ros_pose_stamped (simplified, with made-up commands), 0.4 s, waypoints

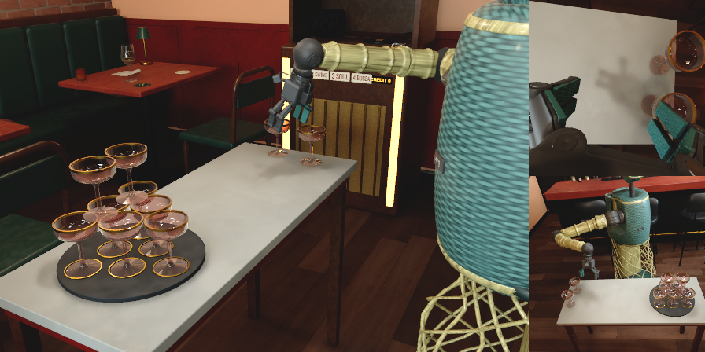R 498 -601 169, 27 -20 -94, -62 -79 -1, 112. Base. Camera 464 916 621, 7 -92 -38, -100 -6 -2
pose: {position: {x: 0.4983, y: -0.6014, z: 0.1692}, orientation: {x: 0.931, y: -0.323, z: 0.161, w: 0.052}}
gripper: {position: 0.1116}
base: {forward: 0.0000, left: 0.0000, turn_left: 0.000}

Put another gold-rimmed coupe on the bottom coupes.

pose: {position: {x: 0.4195, y: -0.7090, z: 0.1335}, orientation: {x: 0.912, y: -0.373, z: 0.157, w: 0.066}}
